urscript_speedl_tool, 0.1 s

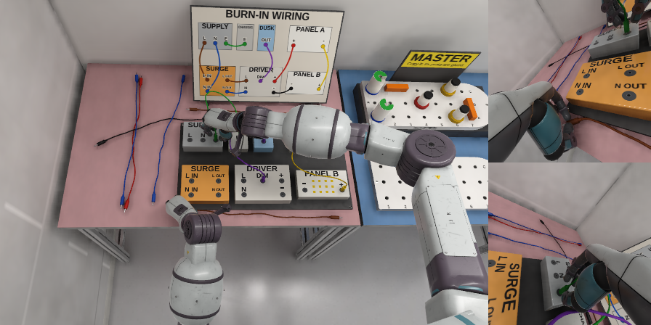R -12 1113 613, -4 99 12, -82 -10 57, 21, tips 22 38 153, 34 78 155, 9 79 154. L -113 1206 341, -1 100 -1, 74 0 -68, 0, tips 24 -44 133, 28 -70 135, 9 -56 79. Base. Camera 1201, 7 91 41, 100 -7 0

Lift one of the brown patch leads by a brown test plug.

speedl(in_tool([-0.004, 0.002, -0.015, 0.07, 0.21, -0.02]), a=5) # right
rq_move(223) # right
set_thumb([0.000, 0.000, 0.000]) # right
set_index([0.000, 0.000, 0.000]) # right
set_middle([0.000, 0.000, 0.000]) # right
speedl(in_tool([0.000, 0.000, 0.000, 0.00, 0.00, 0.00]), a=5) # left
rq_move(255) # left
set_thumb([0.000, 0.000, 0.000]) # left
set_index([0.000, 0.000, 0.000]) # left
set_middle([0.000, 0.000, 0.000]) # left
set_base([0.000, 0.000, 0.00])
